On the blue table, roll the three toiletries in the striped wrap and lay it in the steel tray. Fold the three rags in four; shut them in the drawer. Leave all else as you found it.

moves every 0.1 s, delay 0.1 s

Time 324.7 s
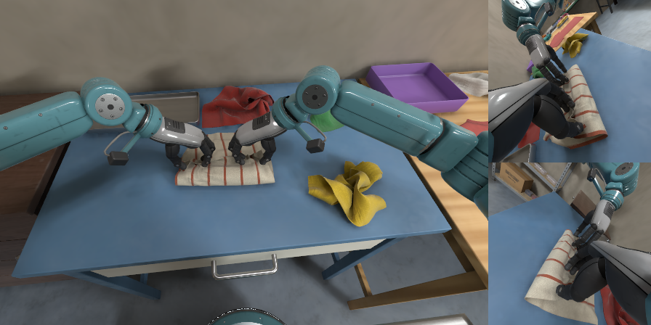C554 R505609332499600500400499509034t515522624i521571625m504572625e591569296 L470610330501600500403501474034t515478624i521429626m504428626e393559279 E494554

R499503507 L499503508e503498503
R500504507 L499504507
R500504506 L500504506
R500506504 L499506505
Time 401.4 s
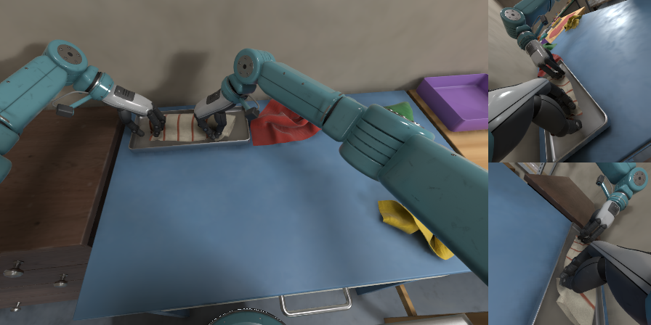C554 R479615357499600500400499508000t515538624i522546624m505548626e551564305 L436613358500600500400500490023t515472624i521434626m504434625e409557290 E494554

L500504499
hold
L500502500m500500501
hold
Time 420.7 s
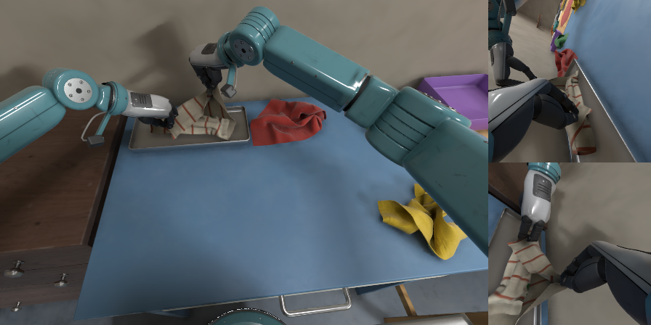C554 R479588375496594534415479549000t514539624i519547624m503547626e560559308 L449606359498592540403508476000t515458624i522448625m504451625e391563275 E494554

R499513487496493498500 L490493498494506501500t500520500i501482501m500482501
R498514486495493497500e503501499 L489492498493506501500t500517500i500483500m500485500
R498515486495492497500e502501500 L489491498493506502500t500510500m500490500
R499514486495492498500e500502500 L490493498493506502500i499496499
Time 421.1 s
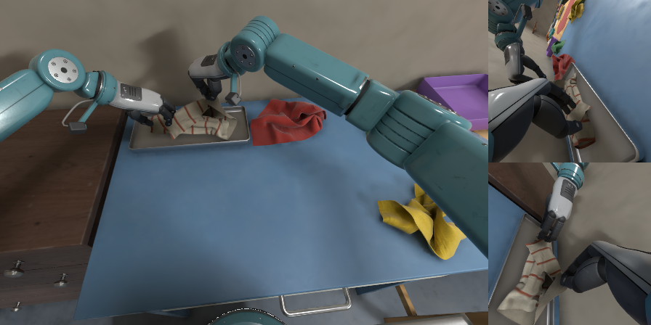C554 R478593370496596528410484541000t515539624i518548625m504548626e561560307 L445603358500595531401505484030t515476624i522430626m504432625e392560277 E494554

R499514486494491498500 L492495499493506501500m500498500
R499514486494491497500 L493497499493505501500t501500500i499501500
R498515487493491497500 L494499499494505501500
R498514487493491498500 L494501498494505501500
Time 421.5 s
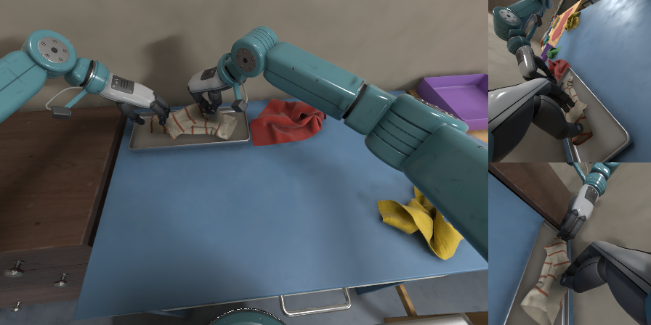C554 R478600363496598519405491530000t515539624i518548625m504548626e560561307 L442601357500598522400502492035t515478624i521428625m504429626e394557281 E494554

R499513488493491498500 L495500498494506501500
R500514489493491498500 L497501499494506500500
R499514490493492499500 L498504500493506500500
R499514491494492499500 L500506500492507500500
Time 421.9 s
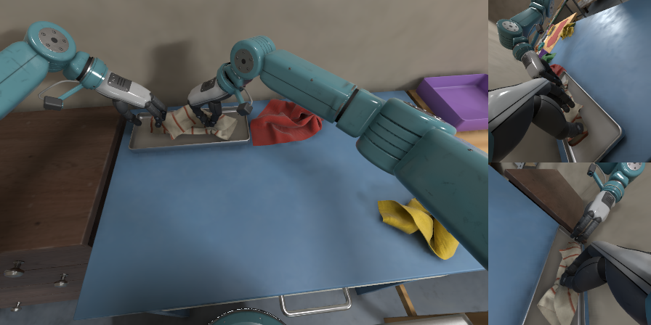C554 R477606358497600508402496518000t515539624i518548625m504548626e557562306 L440601356501599513400501501034t515478624i521429625m504429626e398555284 E494554

R500513493495493499500 L502507500491508500500
R500510495496495499500 L502506500493506500500
R500507496497496499500 L502504500495504500500
R499504497 L501503500497502501500
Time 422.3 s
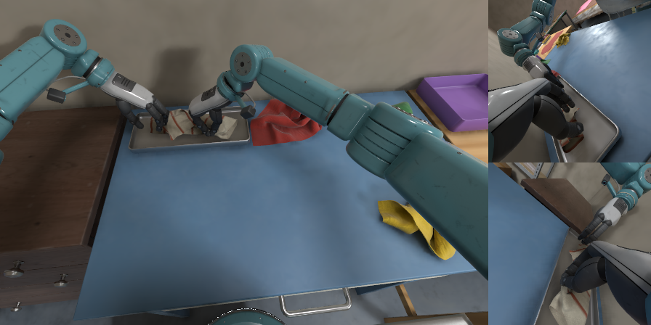C554 R477611355498600501400498509000t515539624i518548625m504548626e553563306 L440604355502600502401502510034t515478624i521429625m504429626e408553290 E494554

hold
L500500500500500500500
hold
R500499501
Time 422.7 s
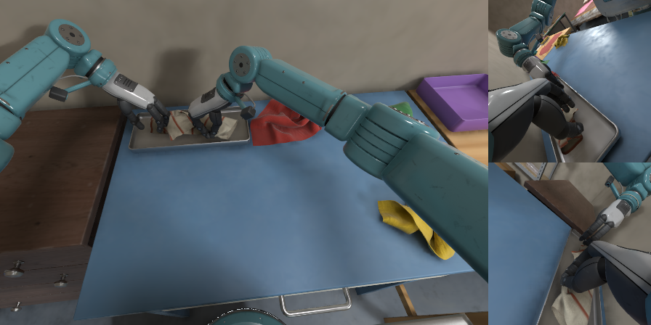C554 R477611354498600500400498508000t515539624i518548625m504548626e552563306 L440604355502600500401502512034t515478624i521429625m504429626e412553292 E494554

R501496502501502500500 L502499500502499500500
R501491504502504501500 L504498501505497501500
R502486506504506501500 L505497501508494501500
R502482508506507501500 L507497501509493500500
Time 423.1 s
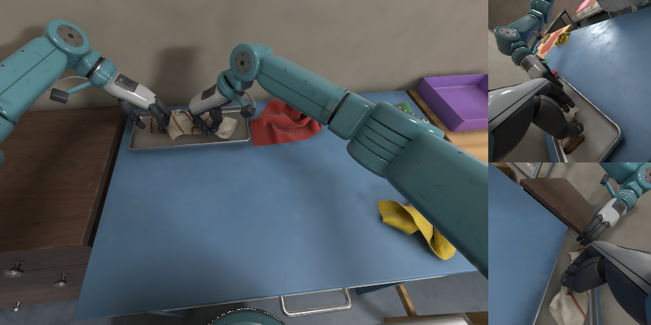C554 R477609356498600503401497512000t515539624i518548625m504548626e554563306 L442604356501600505400501509034t515478624i521429625m504429626e408554290 E494554

R503481510507509501500 L508498501509493499500
R503482512507510502500 L509499501509493499500
R503484513506511502500 L509500501509494500500e485503489
R503484514506511503500 L509501502508494499500
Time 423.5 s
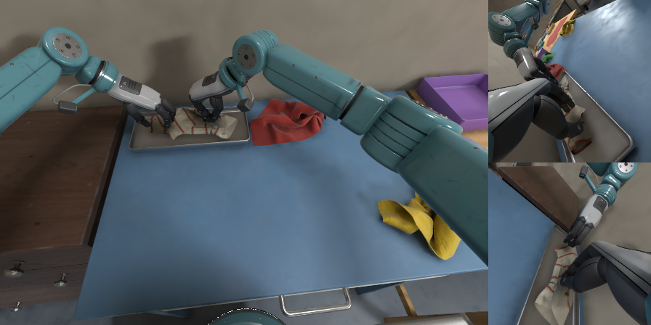C554 R478601361497599513403494525000t515539624i518548625m504548626e559561307 L445603357500598518400501498034t515478624i521429625m504429626e400557285 E494554

R503484515507511503500 L509502502507495499500
R503484515507511503500 L509503502507495499500
R503485515507510503500e506494502 L508504502507496500500
R503486515507509503500 L506505501506497500500
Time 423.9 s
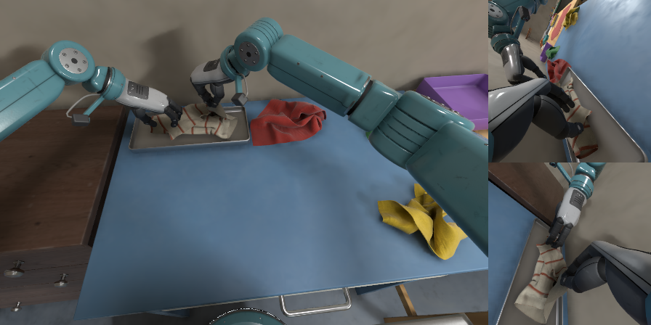C554 R479594367496597523409487539000t515539624i518548625m504548626e562560307 L449604358499596529400502490034t515478624i521429625m504429626e396559281 E494554

R502489513506507502500 L505504501504498500500
R501492509505505502500 L504503500503499499500
R500495504
hold
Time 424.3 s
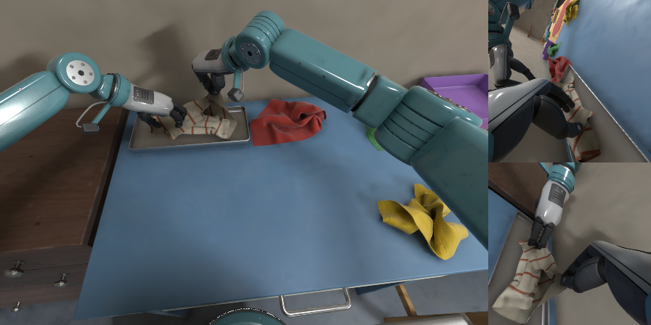C554 R480590373495595531413480546000t515539624i518548625m504548626e563558308 L451605358499594534401503488034t515478624i521429625m504429626e395561279 E494554

hold
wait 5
L500501500
L501503500
L501505500500500501500
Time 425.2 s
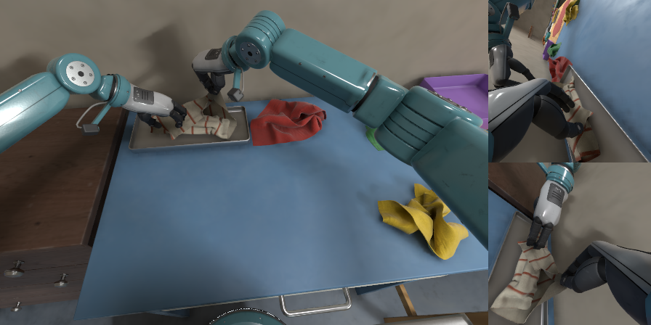C554 R480590372495595531413480546000t515539624i518548625m504548626e563558308 L451606358499594535401503488034t515478624i521429625m504429626e394561279 E494554

L501506500
L502506499
L502506499
L502506499
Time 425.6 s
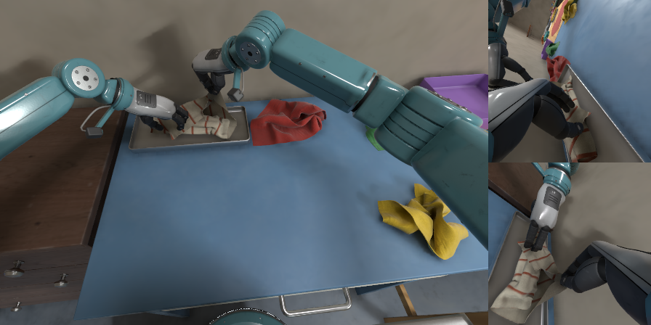C554 R480590372495595531413480546000t515539624i518548625m504548626e563558308 L452608358498594535401503488034t515478624i521429625m504429626e395562279 E494554

L501506500
L501506500
L501506500
L501506500
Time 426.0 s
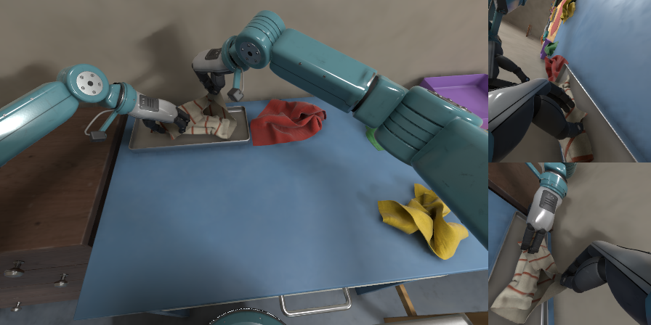C554 R480590372495595531413480546000t515539624i518548625m504548626e563558308 L452611358498594534401503488034t515478624i521429625m504429626e396563279 E494554

L500505500
L500506500
L500506500
L500505500
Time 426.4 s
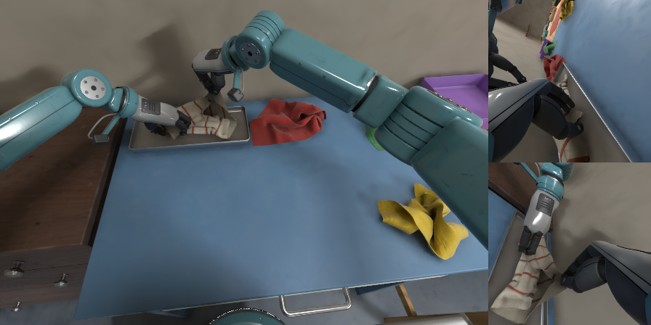C554 R480590372495595531413480546000t515539624i518548625m504548626e563558308 L452613358498594535401503488034t515478624i521429625m504429626e396564279 E494554

L500504500
Lm500499500
L500500500
hold
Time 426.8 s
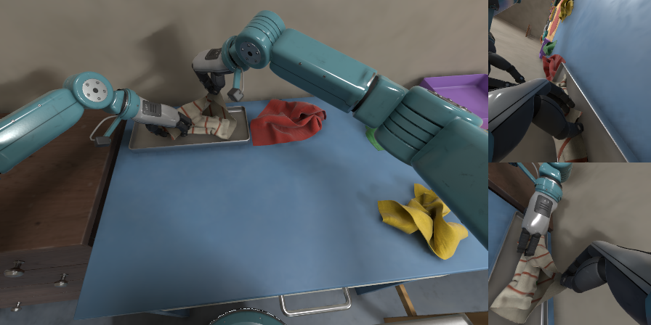C554 R480590373495595531413480546000t515539624i518548625m504548626e563558308 L452614358499594535401503488034t515478624i521429625m504430625e396565279 E494554

Lm500498501
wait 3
Lt500497500i500504500m500503500
L499500500t500495500i500505500m500505500
Li500505500m500505500
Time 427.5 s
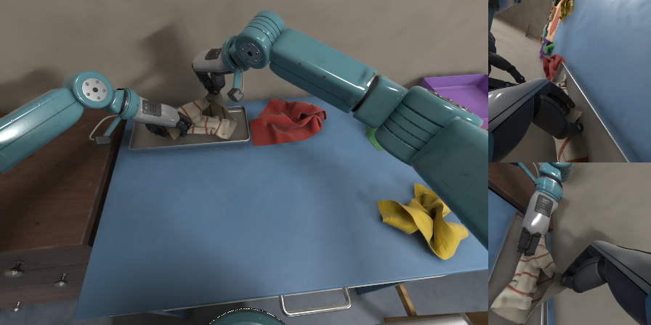C554 R480590372495595531413480546000t515539624i518548625m504548626e563558308 L452614358498594535401503488031t515477624i521431625m504430625e396565279 E494554

Lt500496500i500505500m500505500
Lt500497500i500505500m500505500
Lt500497500i500505500m500505500
Lt500496500i500505500m500505500
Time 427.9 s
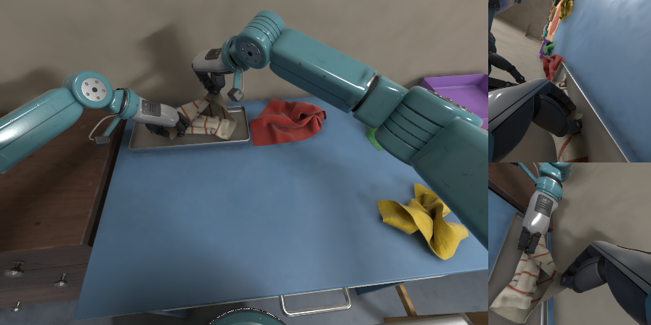C554 R480590372495595531413480546000t515539624i518548625m504548626e563558308 L452614358498594535401503488020t516472624i521437626m504437625e396565279 E494554

Li500506500m500505500
Lt499496500i500506500m500505500
Lt499496500i500506500m500505500
Lt500496500i500506500m500505500
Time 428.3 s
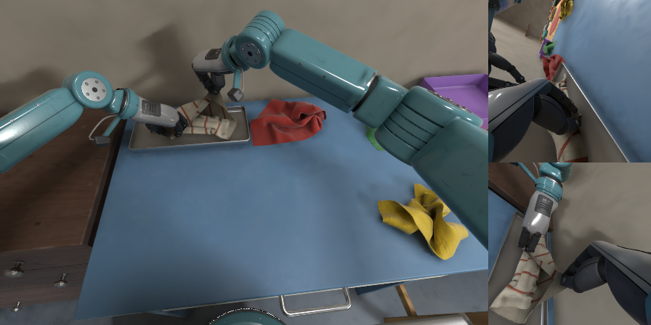C554 R480590372495595531413480546000t515539624i518548625m504548626e563558308 L452614358498594535401503488009t515468624i521444626m504443625e396565279 E494554

Lt500496500i500506499m500505500
Lt500496500i500507498m500505500
Lt500496500m500506500
Lt500495500m500506499
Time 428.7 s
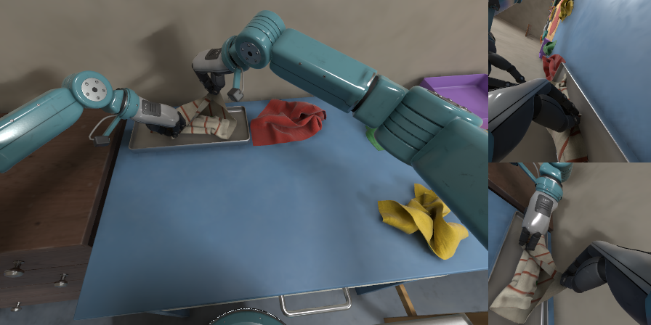C554 R480590372495595531413480546000t515539624i518548625m504548626e563558308 L452614358498594535401503488000t515464624i521451625m504449626e396565279 E494554

Lt500494500
Lt500493500m500502500
Lt500493499
Lt501492499
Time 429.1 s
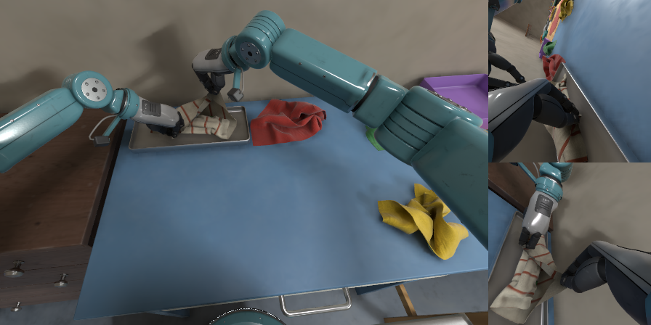C554 R480590372495595531413480546000t515539624i518548625m504548626e563558308 L452614358498594535401503488000t514461626i521451625m504453626e396565279 E494554

L500501500t501493498m500502499
Lt501488496i499506498m500504498
L500500500t502484494i499509497m501505497
hold
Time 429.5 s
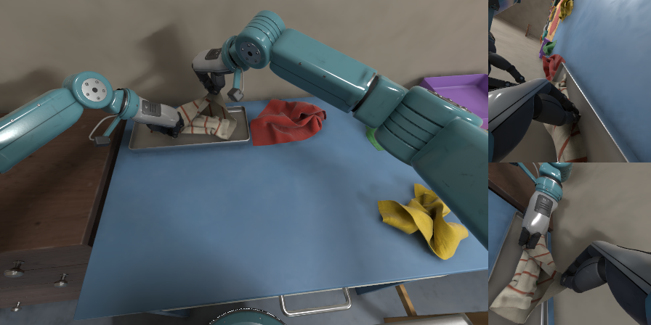C554 R480590372495595531413480546000t515539624i518548625m504548626e563558308 L452614358498594535401503488000t515458625i521450626m504453626e396565279 E494554

L500500501
Lt502485494i498509496
hold
hold
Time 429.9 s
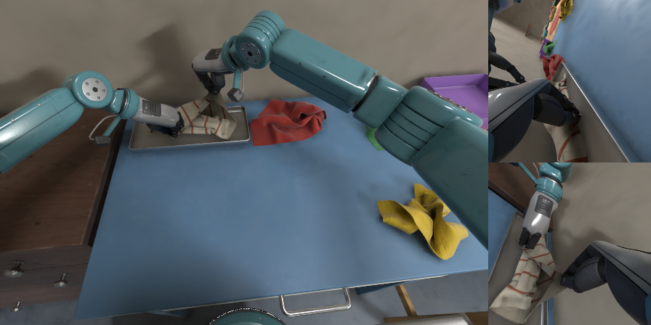C554 R480590372495595531413480546000t515539624i518548625m504548626e563558308 L452614358498594535401503488000t515458625i521450625m505453625e396565279 E494554

Li499510496
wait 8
Rt502518493 L500499500t502483494i498511496m500505497
L500497500t502482493i498512495m500506497
L499495500
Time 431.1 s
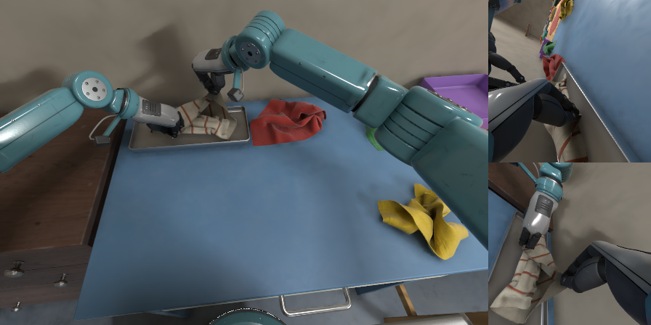C554 R480590372495595531413480546000t515539624i518548625m504548626e563558308 L452613358498594535401503488000t515457625i522451625m505453625e396565279 E494554

R500499501 L499493500499499500500
Rt502517493 L497491501499497499500t503481493
R499499501501501500500 L495489502500495498500
R499499501 L493487503501493497500
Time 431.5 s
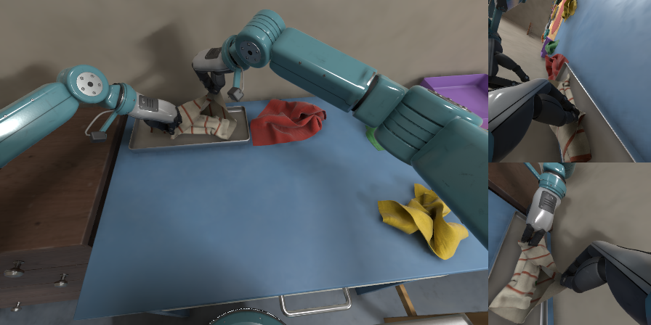C554 R480589373495595531414480546000t515539624i518548625m504548626e563558308 L451610359498594534401503485000t514458625i522453625m505454625e396563279 E494554

R500499501 L492485504501492497500
R500499502501501500500 L491484504500491497500t501499500i499497501m500496500
R500499502 L491484504500491497500
R500499502 L491485505500491496500t501498499
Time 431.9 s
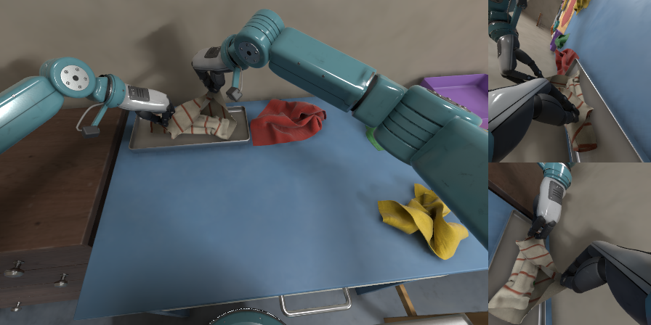C554 R480589374495594533414479547000t515539624i518548625m504548626e563558308 L448604360498594534404508474000t514459625i522451625m505452625e393561277 E494554

R500499502501501500500 L491486507500491496500
R500499502 L491487509500491497500t501497499i500501500
L491488510501491497500t501497499
R500499502501500501500 L492488510501491497500m500501500
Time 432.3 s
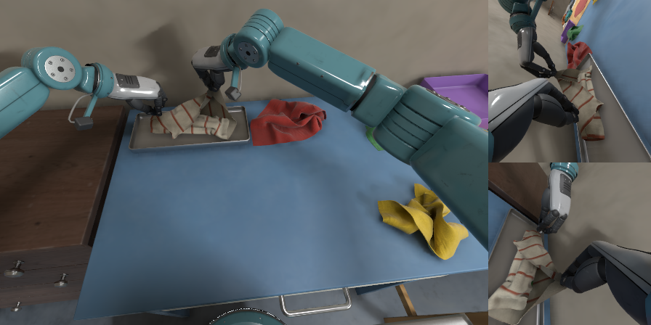C554 R480589374496594534415479548000t515539624i518548625m504548626e562558308 L444598363498594534409513461000t514459625i522449626m505450625e391560276 E494554

R499499502501501501500 L492487510501490497500
R500499502 L492487511500491497500t501497499
R500498502 L492488512500491497500
R500498503500501500500 L494489512500491497500
